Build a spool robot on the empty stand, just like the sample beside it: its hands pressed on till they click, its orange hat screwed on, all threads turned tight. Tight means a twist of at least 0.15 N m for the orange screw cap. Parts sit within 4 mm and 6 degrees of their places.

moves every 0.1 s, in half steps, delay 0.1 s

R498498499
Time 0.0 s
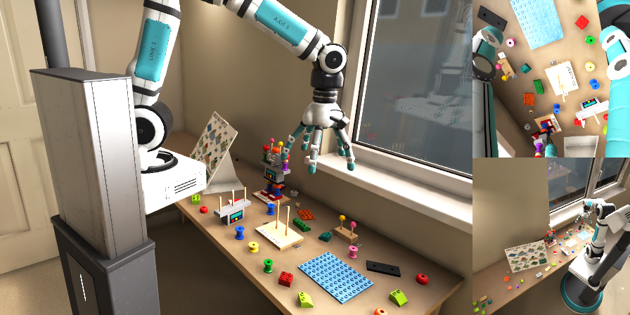C521 R557571448500600500425500566158t500410647i585472647m553573647r447573647l415472647e466464446

R493504507500506500500t500504500i496501500m498497500r502497500l504501500
R484510521500516500500t500507500i493502500m496494500r504494500l507502500
R473520537500532500500t500510500i491503500m494492500r506492500l509503500
R462528554500548500500t500510500i491503500m494492500r506492500l509503500
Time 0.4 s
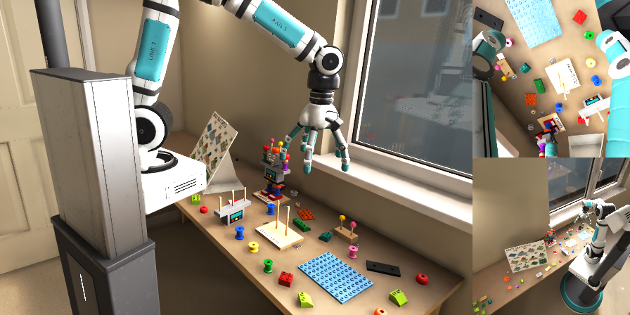C521 R555573451500600500431500572153t500416647i580474647m550568647r450568647l420474647e465463446

R455534561500560500500t500509500i490503500m494492500r506492500l510503500
R455534561500568500500t500506500i490504500m494491500r506491500l510504500
R456532560501572498500t500505500i490504500m494491500r506491500l510504500
R460532557501574498500t500505500i490504500m494491500r506491500l510504500
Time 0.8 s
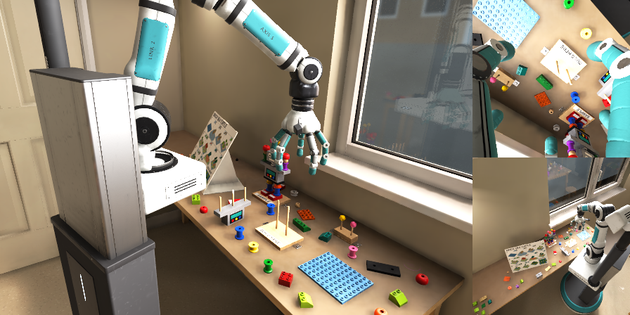C521 R547580463500600499464501593131t500426647i570477647m543559647r457559647l430477647e462463449

R459530555502576501500t500506500i490503500m494491500r507491500l510503500
R460530553502576501500t500507500i489503500m493491500r507491500l511503500
R463528552502576501500t500508500i489503500m493491500r507491500l511503500
R464528551502578501500t500509500i489503500m493491500r507491500l511503500
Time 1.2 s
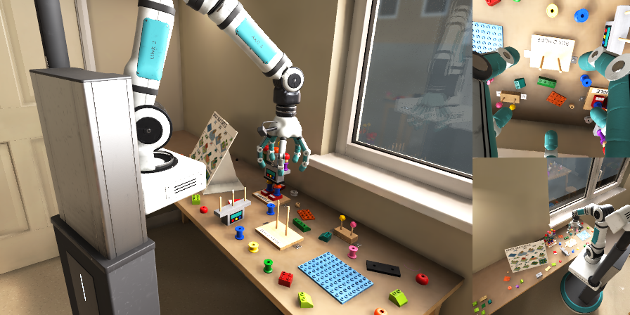C521 R538587475500600499521501598109t500433647i558481647m536549647r465548647l442481647e461463451

R462528550500578500500t500509500i489504500m493491500r507491500l511504500
R462528550500578500500t500509500i489504500m493491500r507491500l511504500
R465526549503580499500t500509500i495502500m497496500r503495500l505502500
R465526549503580499500t500510500i495502500m497495500r503495500l505502500
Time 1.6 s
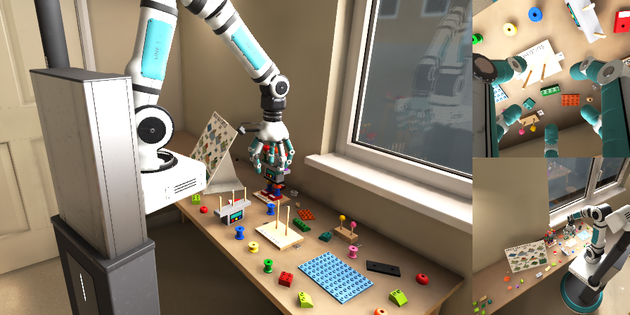C521 R529594488500600499577500564081t500445647i543486647m527537647r473537647l457486647e462463454

R464528548502578501500t500510500i496501500m497496500r502497500l504501500
R464528548500578500500t500504499i498500499m499499499r501499499l502500499
R464526551500580500500t500509498i485505496m491488496r509488496l515505496
R464528551502578501500t500502500i499500500m499499500r501499500l501500500
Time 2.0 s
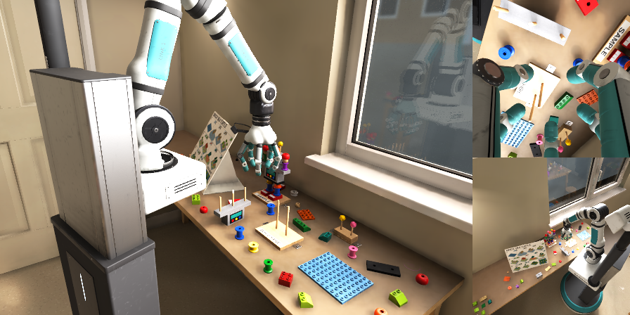C521 R521600500500600499600500510070t500455647i539487647m524534647r476534647l461487647e464464458

R464528551503578499500t500502500i498501500m499498500r501499500l502501500
R462530550503578499500t500501501i505498502m503504502r497505502l495498502
R461532551503576499500
R460536553500574500500m502502500l497499500
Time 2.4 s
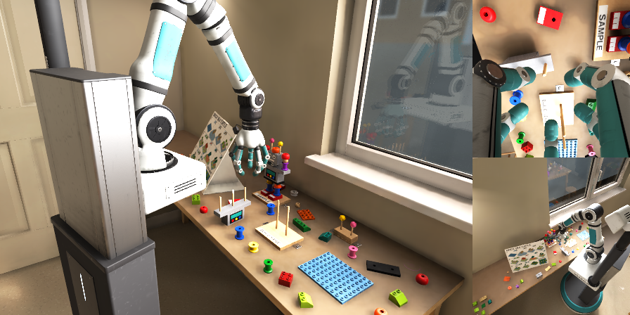C521 R514606510500600500591500459063t500458646i536488646m522530646r478531646l464488646e466466465

R461540551500574500500r499501500
R464548551502572501500i501500500
R467558546502566501500
R474568536503562499500
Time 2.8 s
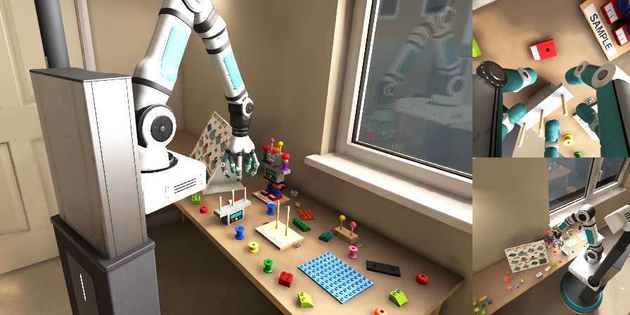C521 R505617523500600499551499414065t500459647i538487647m524532646r476533647l461487646e469470476

R481566521503546499500
R493554507502524501500
R498534499
R501514496501502498500
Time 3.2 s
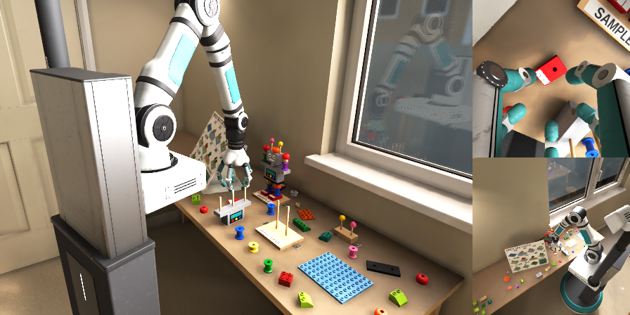C521 R502631528500600499525500403065t500460647i538488647m524532646r476533647l461487646e474477488

hold
hold
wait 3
R501496496
hold
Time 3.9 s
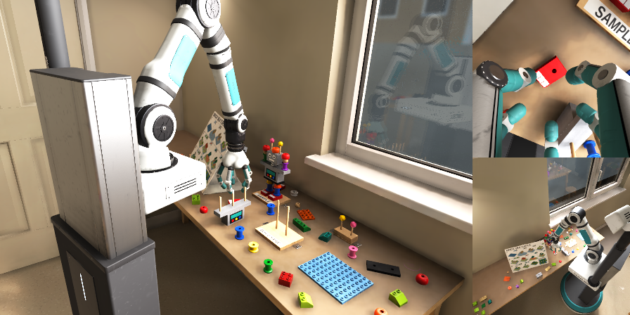C521 R502632527500600500524500403065t500460647i538488647m524532646r476533647l461487646e475478489

hold
R501500498
R501514498
R503528499
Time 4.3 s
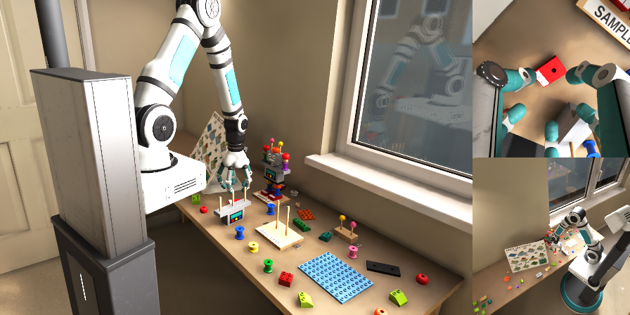C521 R502632527501600500524500403065t500460647i538488647m524532646r476533647l461487646e475478489

R503540499
R502546501
R500544500
R501540498
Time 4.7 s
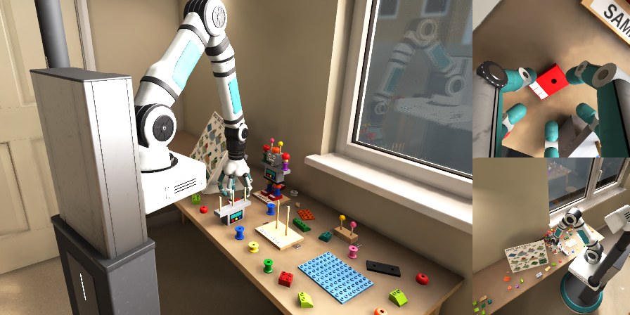C521 R502641528500600500524500403065t500460647i538488647m524532646r476533647l461487646e479484494

R501530496502502501500
R499520497
R501508498500500500500
hold
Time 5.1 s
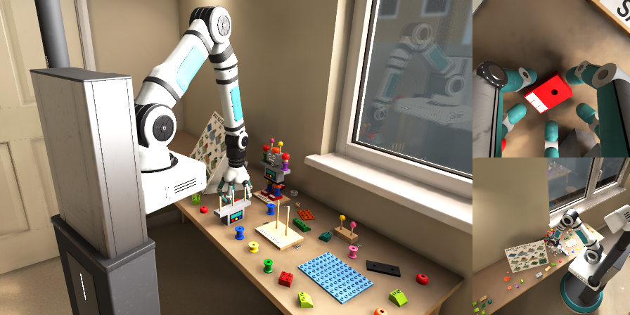C521 R502647528500600500524500403065t500460647i538488647m524532646r476533647l461487646e482489498

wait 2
R499500497
R499502497
R499502497
R501502498
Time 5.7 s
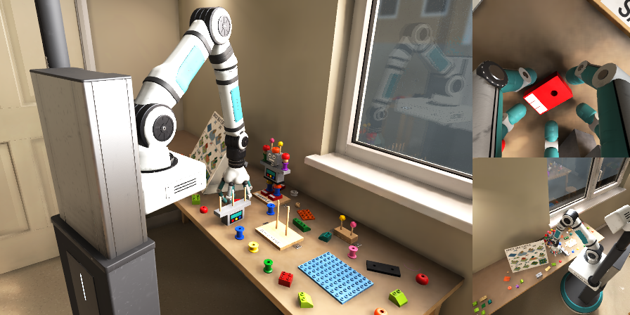C521 R502648528500600500524500403065t500460647i538488647m524532646r476533647l461487646e482489499

R501504498
R499504497
R499502497
R499502497
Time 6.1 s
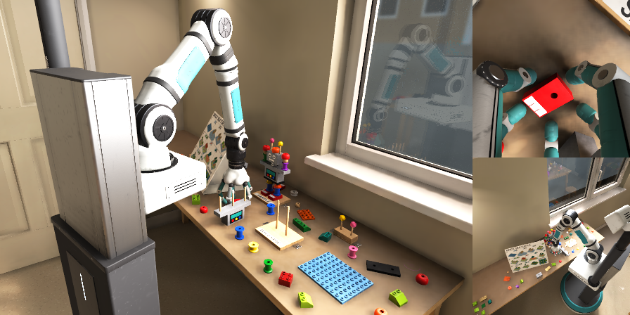C521 R502649528500600500524500403065t500460647i538488647m524532646r476533647l461487646e483490499

R501502498
R501504498
R499504497
R499498497
hold
Ri501500500
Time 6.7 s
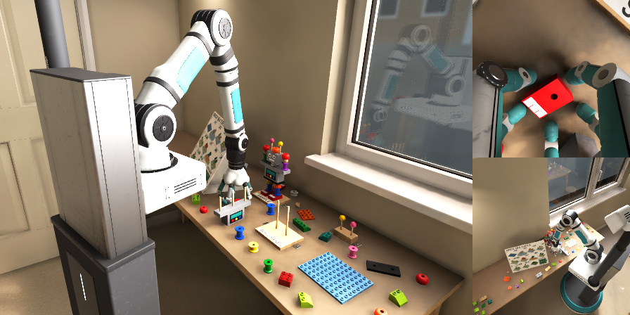C521 R502649528500600500524500403065t500460647i538488647m524532646r476533647l461487646e483491500

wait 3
R500492500
R500488500
R499490497
hold
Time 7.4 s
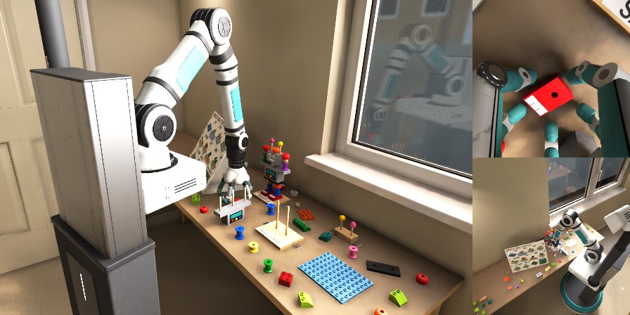C521 R502648528500600500524500403065t500460647i539488647m524532646r476533647l461487646e483490499

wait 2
Ri493502502l507503502
hold
Ri493502502l507502502
Ri493502501l507502501
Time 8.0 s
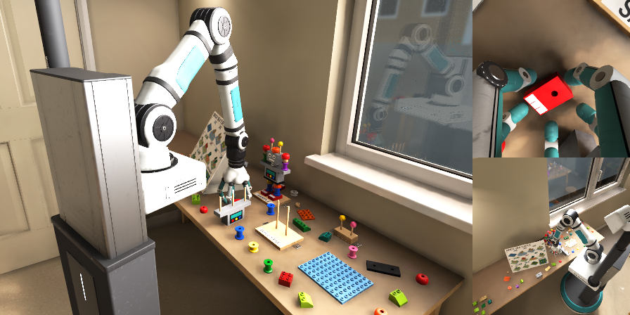C521 R502648528500600500524500403065t500460647i535489648m524532646r476533647l465489648e482489499

Ri493502501l507502501
Ri492502501l508502501
Rl508502501
Ri492502501
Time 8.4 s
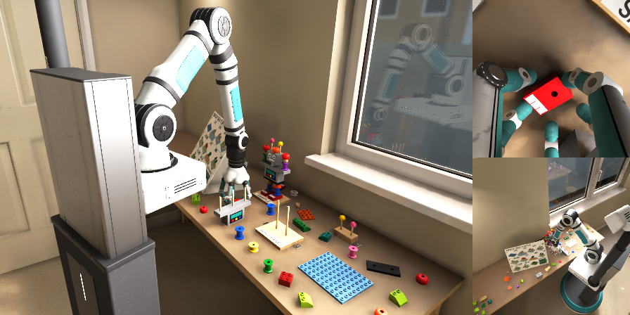C521 R502648528500600500524500403065t500460647i531490651m524532646r476533647l469490651e482489499

Ri491501500l508501500
Ri490501499l511501499
hold
hold
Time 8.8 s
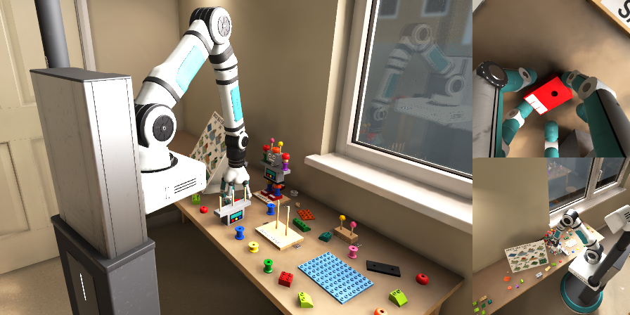C521 R502648528500600500524500403065t500459647i531491654m524532646r476533647l469491653e482489499

R499478497
R501452498
R501428498
R502414497500498500500
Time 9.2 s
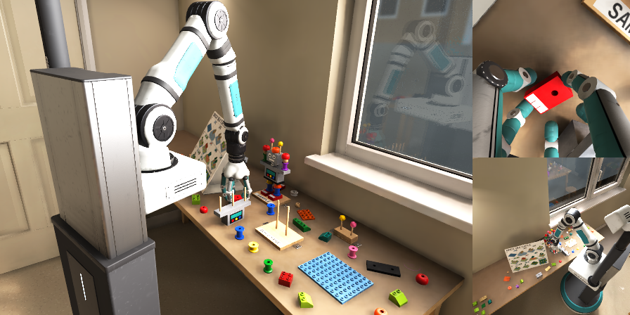C521 R502643528500600500524500403065t500459647i531491654m524532646r476533647l470491654e480486496

R515398488500492500500
R533390476500488500500
R559412455500484500500
R582442437499480502500
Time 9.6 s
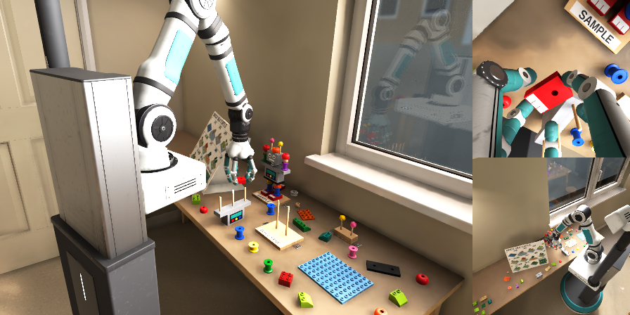C521 R507619524500600500530500405065t500459647i531491654m524532646r476533647l470491654e472473481

R591468421499480502500
R585484408500480500500
R572492394498478499500
R562494385498478499500
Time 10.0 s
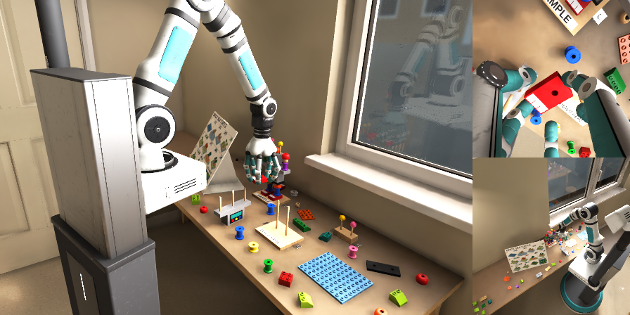C521 R526613506499600501545501411065t500459647i531491654m524532646r476533647l470491654e475470469

R551494383498482499500
R543494387498484499500
R529494409498488499500
R517496437498494499500
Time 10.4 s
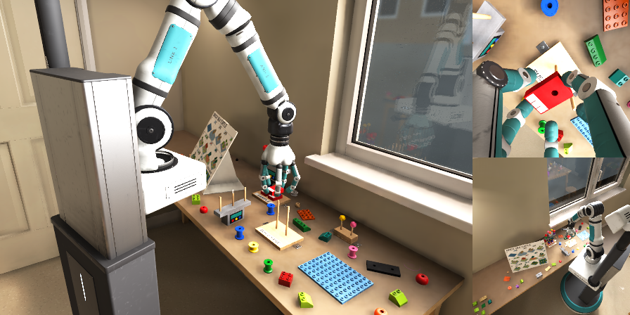C521 R537611482499600501556501417065t500459647i531491654m524532646r476533647l470491654e478469460

R507500468
R502500489
hold
hold
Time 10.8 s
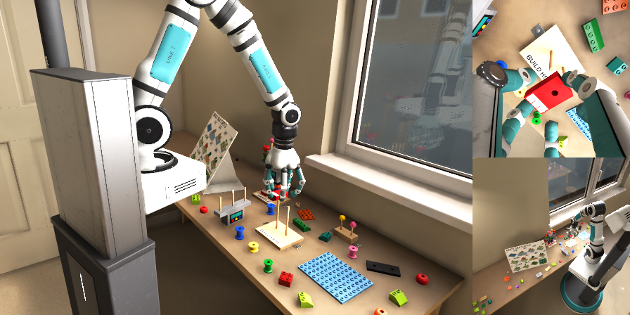C521 R538611476500600500558500418065t500459647i531491654m524532646r476533647l470491654e478468456

hold
hold
R498500499
R497500501
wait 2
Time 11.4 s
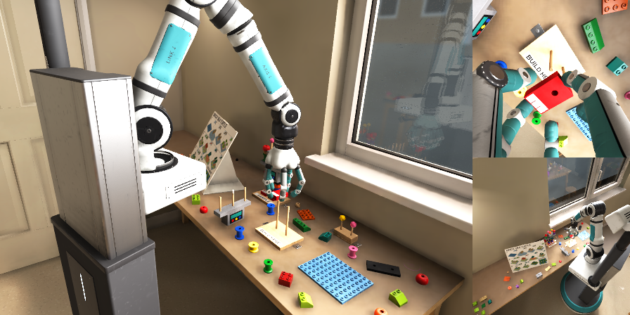C521 R538611476500600500557500418065t500459647i531491654m524532646r476533647l470491654e478468457

hold
R498504506500498500500
R496510514
R495516516498500499500
R495518511498500499500
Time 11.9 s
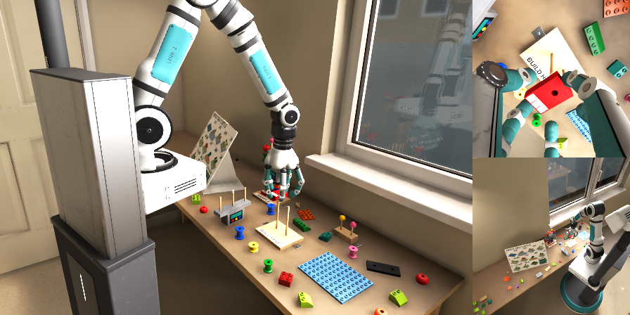C521 R538612478500600500558500419065t500459647i531491654m524532646r476533647l470491654e479469458

R497518505
R499514502
R498510499
R498508499
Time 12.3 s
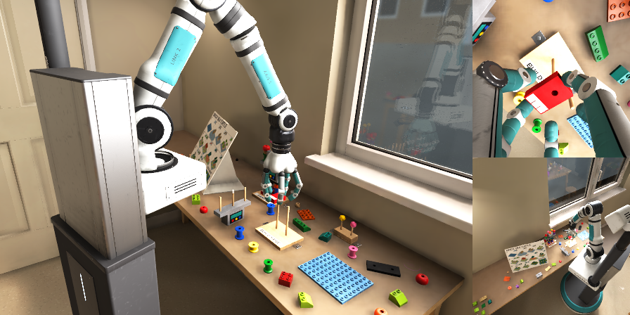C521 R537616480500600499558499419065t500459647i531491654m524532646r476533647l470491654e482470460

R498510499
R498510499
hold
R499500497
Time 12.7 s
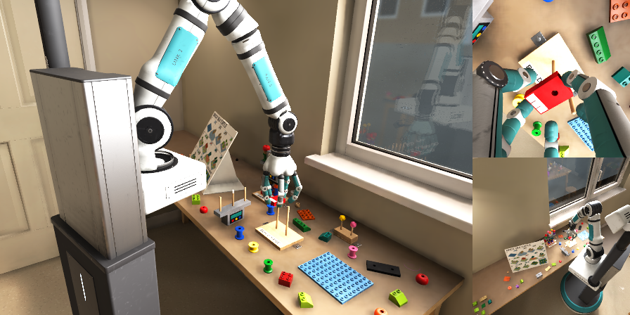C521 R537619480500600499558499419065t500459647i531491654m524532646r476533647l470491654e484471460

hold
hold
R498512499
R498528499
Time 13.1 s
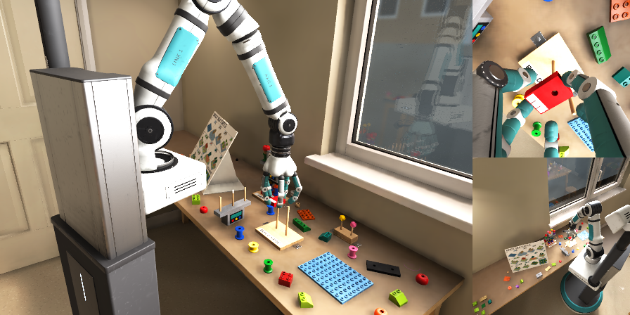C521 R537619480500600499558499419065t500459647i531491654m524532646r476533647l470491654e484472460

R500544500
R500552500
R498554499
R499554497
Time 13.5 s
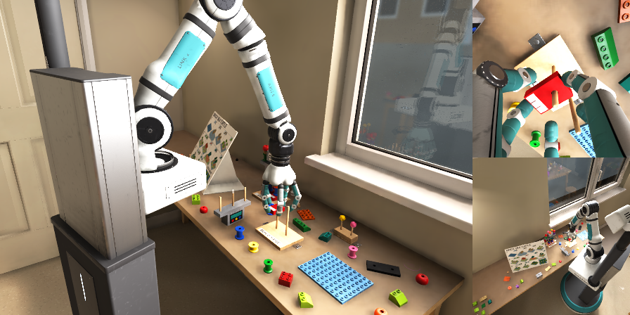C521 R537628480500600499558499419065t500459647i531491654m524532646r476533647l470491654e491476463

R499554497
R498552499
R498542499
R498530499
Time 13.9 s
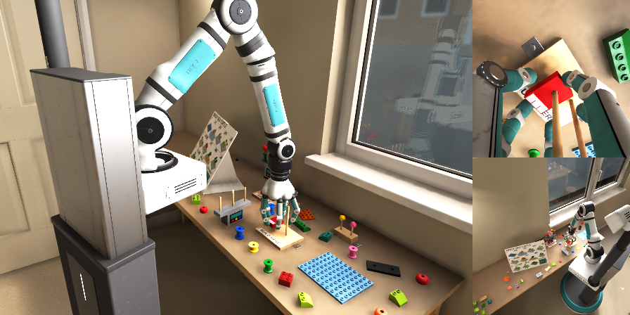C521 R537640480500600499558499419065t500459647i531491654m524532646r476533647l470491654e500484467

R498514499
R498504499
hold
hold
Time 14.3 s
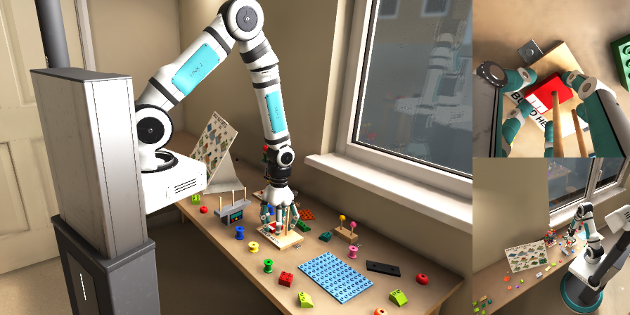C521 R537644480500600499558499419065t500459647i531491654m524532646r476533647l470491654e503486468

Ri513496501l488496501
Ri507497499l493497499
Ri507497499l493497499
Ri507497499l493497499
Ri507497498l493498498
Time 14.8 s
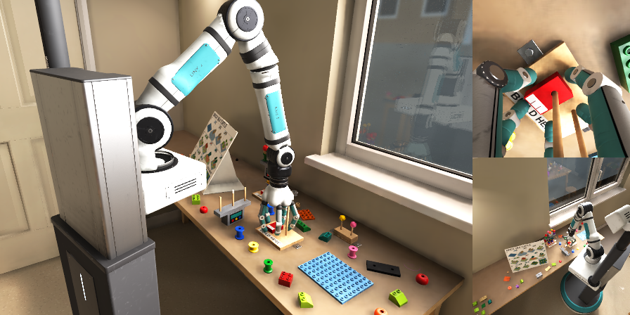C521 R537644480500600499558499419065t500460647i537489654m524532646r476533647l464488654e503487468

Ri507497498l493498498
Ri507498498l493498498
Ri507498498l493498498
Ri507498497l493498497
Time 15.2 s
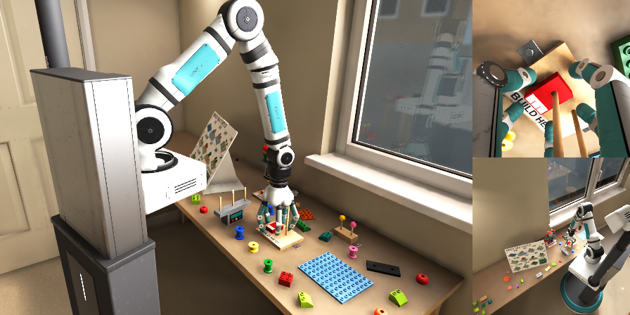C521 R537645480500600499558499419065t500459647i545485651m524532646r476533647l456486651e503487468

Rl495498497
Ri501500497l498499497
Ri498501498l501500498
R498494499t500502500i496501499m499499501r501498500l504501499
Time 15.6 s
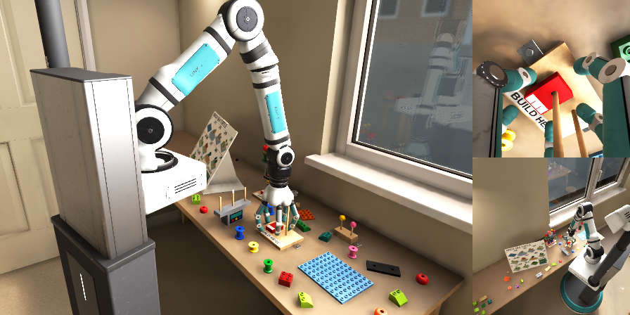C521 R537645480500600499558499419065t500459647i551484648m524532646r476533647l450484648e503487468

R498474499i494502499m499499500l507502499
R499452497i492503500l509503500
R499430497i494502500l506502500
R498418499t500505498i494502498m495494498r505494498l506502498
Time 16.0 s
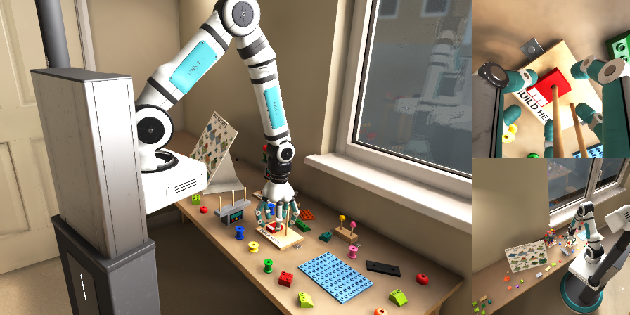C521 R537639480500600499558499419062t500461647i545486647m523532647r477532647l456486647e500483466

R500412500t500499500i495501500m499500500r501500500l505502500
R500408500500498500500t500499500i496501500m501501500r499501500
R498394499500492500500m502503501
R499380502499488502500l501500500
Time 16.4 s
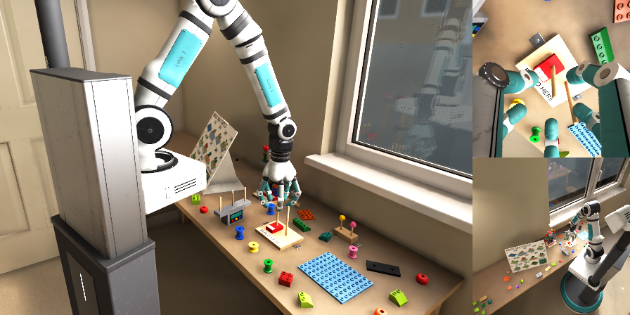C521 R537620480501600499559499419059t500462646i539487646m522530646r479530646l462488646e485472461

R499378523499486502500
R501386549500482500500
R504408582502480501500
R505432604501480503500
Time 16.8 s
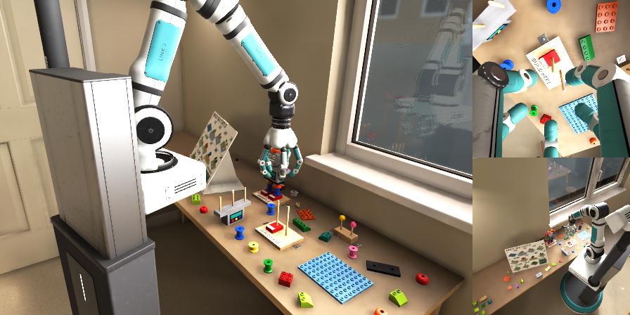C521 R537595485501600499567498426062t500461646i537488646m523531646r477531646l463488647e467464455

R505454619501478503500
R504468625502476501500
R503480626502478501500
R503486626502478501500
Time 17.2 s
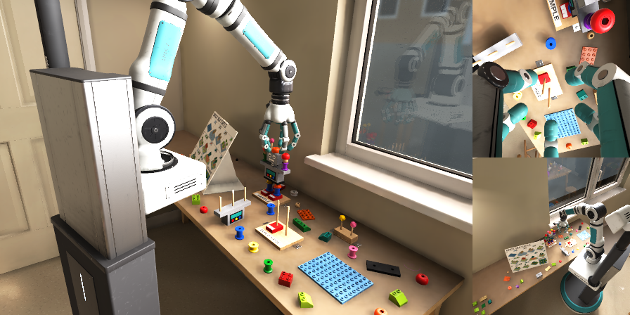C521 R538583511500600499579499438062t500461646i537488646m523531646r477531646l463488646e468466461

R504490628502478501500
R504490628503478499500
R503492626503478499500
R503496626503480499500
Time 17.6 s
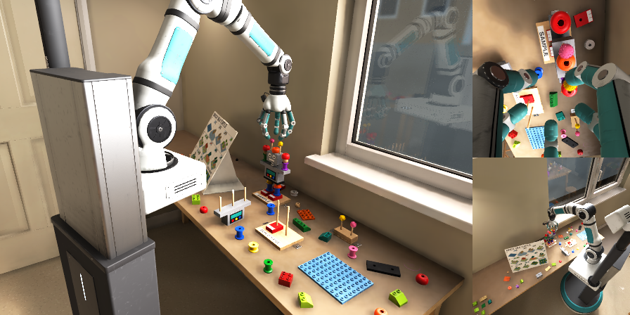C521 R539581539500600499588500452062t500461646i537488646m523531646r477531646l463488646e475472475

R503512622503484499500
R503530608503486499500
R501542570502490501500
R501542532502494501500
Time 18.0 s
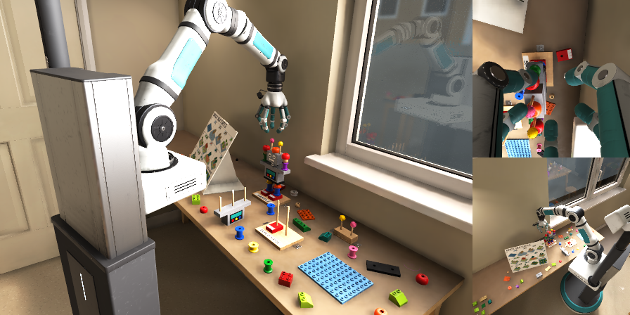C521 R539583566500600499593500464062t500461646i537488646m523531646r477531646l463488646e481483492

R501526506
hold
hold
R501498498
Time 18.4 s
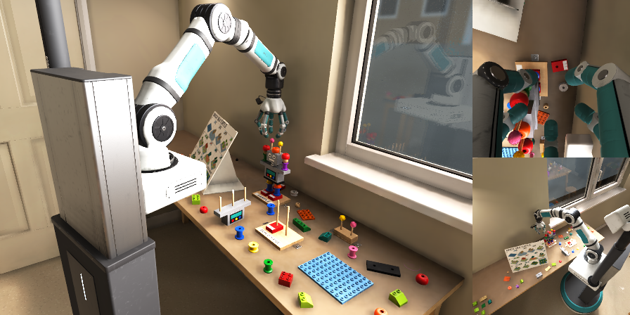C521 R539590571500600500594500467062t500461646i537488646m523531646r477531646l463488646e483487496

hold
R501502498t500501500i499500500m499499500r501499500l501500500
R502516504t500505500i495502500m497496500r503496500l505502500
R504534512499500497500t500508500i492503500m495493500r505494500l508503500
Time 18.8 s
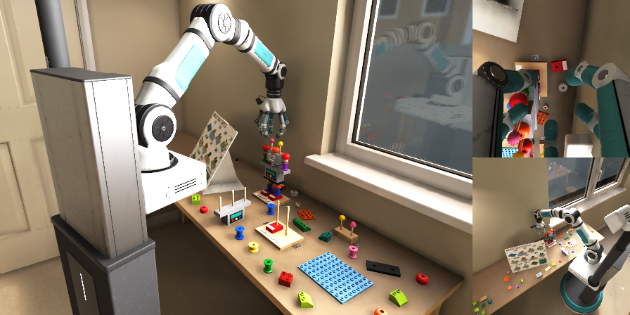C521 R540590571500600500594500467061t500462646i537488646m523531646r477531646l463488646e483487496

R506546516498498496500t500510500i490503500m494491500r506492500l510503500
R508554517497500498500t500511500i489503500m493490500r507491500l511503500
R508560513497500498500t500511500i489504500m493490500r507490500l511504500
R510564507496500495500t500512500i488504500m493490500r507490500l512504500
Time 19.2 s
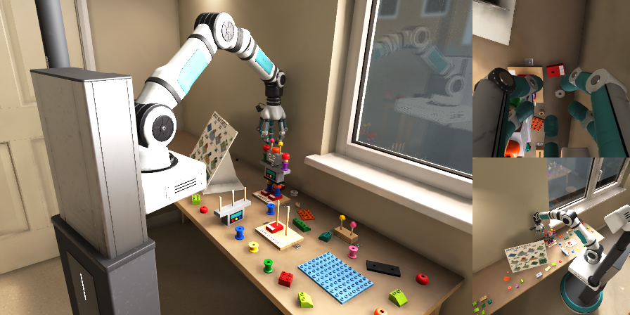C521 R541600575501600498594498467041t500472647i528491647m517523647r483524647l473491647e486494501

R512566501494500494500t500511500i488504500m493490500r507490500l512504500
R514570493493500493500t500504499i495501498m497496498r503496498l505501498
R520570480492500494500t500513493i482506489m489484489r511485489l518506489
R527568470493500496500t500502500i497501500m498498500r502498500l503501500
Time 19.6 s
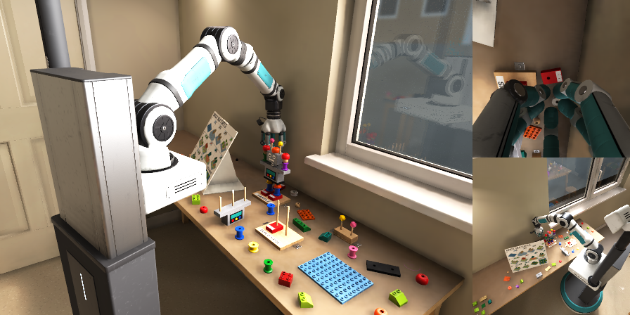C521 R544615575505600493594493468015t500485647i515495647m509513647r490513647l485495647e489503507

R532560459496500495500t500501501m500500502
R533552450496500495500t500499502i501500503r499501503
R534546448495500497500t500508496i489504494m493490494r506491494l511504494
R533546454497500498500t500518489i476508482m485479482r515479482l524508482
